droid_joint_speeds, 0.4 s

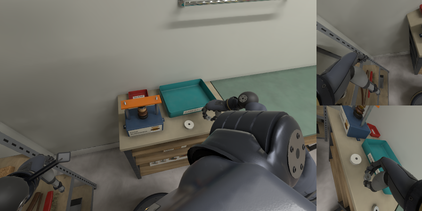R joints -43 27 55 106 77 -69 -50, 228 -544 76, 0 1 -100, 98 19 0, 19, tips 15 28 124, 25 62 126, 6 63 125, -10 43 56, -22 42 51. L joints 32 33 -49 137 18 -107 60, 420 120 201, 0 0 -100, -100 0 0, 96, tips 15 12 123, 21 -106 124, 4 -106 125, -13 -107 122, -28 -104 102. Torso joints 779. Base. Head -43 50. Camera 106 -53 686, 47 -44 -77, -68 -73 0

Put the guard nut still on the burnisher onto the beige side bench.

[0.18, 0.08, -0.11, -0.59, 0.08, 0.12, -0.42, 0.95, -0.002, 0.002, -0.002, 0.000, 0.000, 0.000, 0.000, 0.000, 0.000, 0.000, 0.000, 0.000, 0.000, 0.000, 0.000, 0.00, 0.01, 0.00, 0.00, 0.00, 0.00, 0.00, 0.00, 0.000, 0.000, 0.000, 0.000, 0.000, 0.000, 0.000, 0.000, 0.000, 0.000, 0.000, 0.000, 0.000, 0.000, 0.000, 0.000, 0.000, 0.000, 0.000, 0.00, 0.00]
